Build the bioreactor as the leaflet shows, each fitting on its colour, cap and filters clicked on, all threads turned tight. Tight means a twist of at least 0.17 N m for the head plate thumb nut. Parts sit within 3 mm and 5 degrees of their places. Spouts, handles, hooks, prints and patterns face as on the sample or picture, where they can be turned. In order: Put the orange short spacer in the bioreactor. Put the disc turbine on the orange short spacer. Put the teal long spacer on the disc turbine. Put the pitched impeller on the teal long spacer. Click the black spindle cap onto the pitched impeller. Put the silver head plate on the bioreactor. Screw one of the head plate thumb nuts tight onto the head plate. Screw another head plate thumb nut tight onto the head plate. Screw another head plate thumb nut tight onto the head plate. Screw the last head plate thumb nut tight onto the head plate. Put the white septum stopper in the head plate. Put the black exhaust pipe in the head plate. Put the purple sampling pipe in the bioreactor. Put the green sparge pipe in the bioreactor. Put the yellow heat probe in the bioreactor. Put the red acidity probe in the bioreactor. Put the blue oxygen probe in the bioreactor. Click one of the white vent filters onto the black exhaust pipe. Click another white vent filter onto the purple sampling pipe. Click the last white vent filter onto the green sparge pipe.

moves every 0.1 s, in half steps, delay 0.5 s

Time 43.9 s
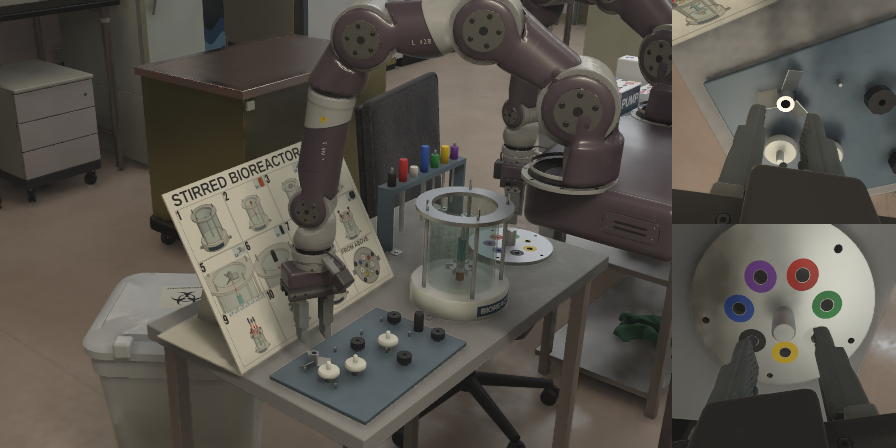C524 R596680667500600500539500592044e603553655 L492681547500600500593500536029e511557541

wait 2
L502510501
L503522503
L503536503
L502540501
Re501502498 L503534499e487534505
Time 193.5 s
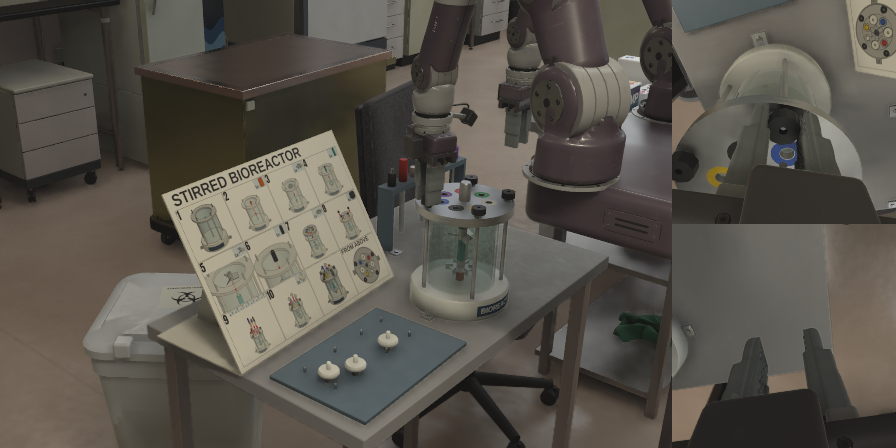C524 R596641677500600500566500575030e615524644 L542643601500600499458501591024e557524572

L500498500502616501500
L500498500502616501500
L500498500502614501500
L500498500502614501500
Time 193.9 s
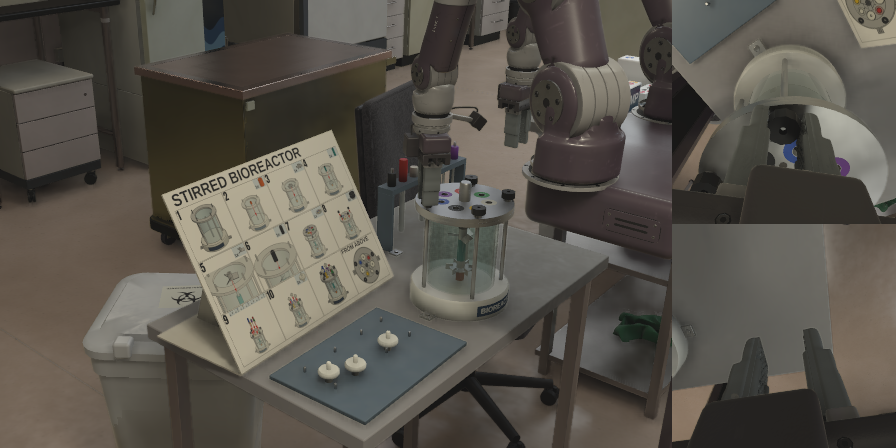C524 R596641677500600500566500575030e615524644 L542643601500600499498501600024e557524572

L500498500502616501500
L500498500500616500500
L500498500500616500500
L500498500502616501500
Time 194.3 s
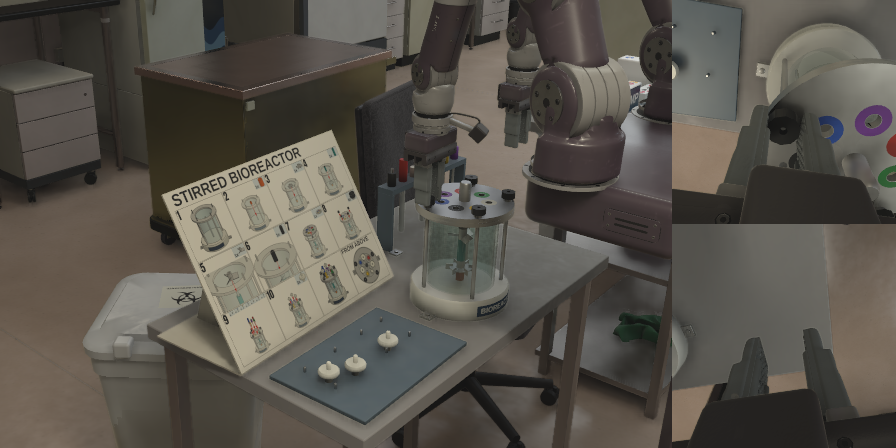C524 R596641677500600500566500575030e615524644 L542643601500600500573500569024e557524572

L499498497502618501500
L497498497499618502500
L497498497499620502500
L497498497501622503500
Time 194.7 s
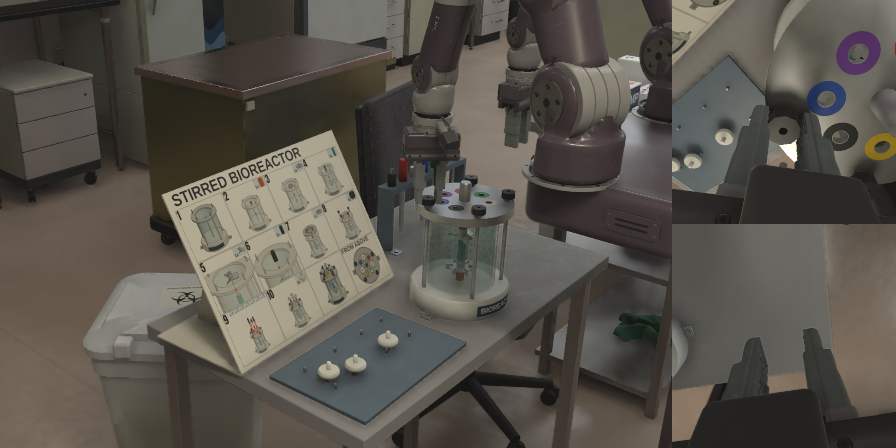C524 R596641677500600500566500575030e615524644 L542643601500600500600500494024e557524572

L496498498502622501500
L498498499502622501500
L500498500501622503500
L500498500501596503500
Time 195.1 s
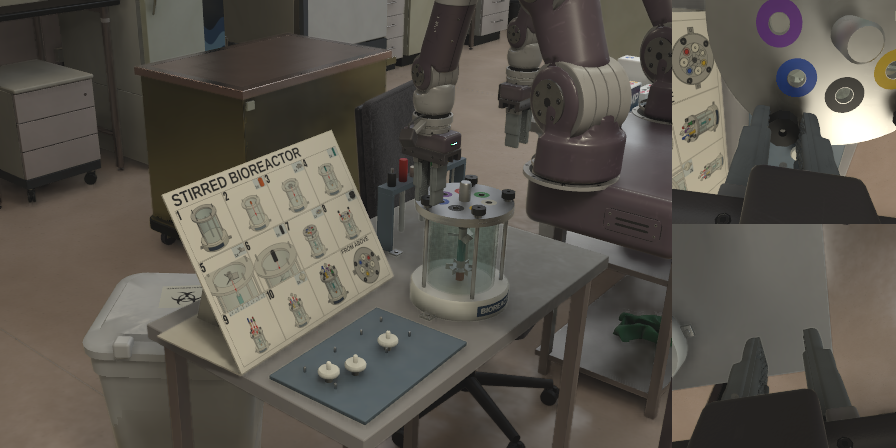C524 R596641677500600500566500575030e615524644 L542643601500600500564500423023e557524571

L501498498502552501500
hold
hold
hold
